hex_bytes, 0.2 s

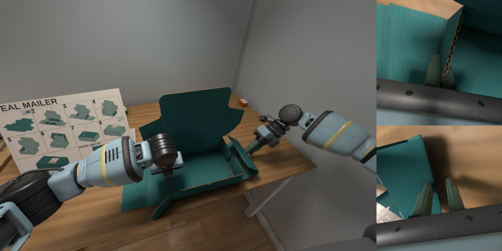R 266 479 368, -56 81 -15, 78 58 23, 24. L -83 509 288, -6 97 22, 96 0 27, 2. Base. Head -8 42. Camera 1326, 0 67 74, 100 0 0

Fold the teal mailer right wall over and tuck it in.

80773B7AA7C78098178A7800800800800800800FFF800800800800800
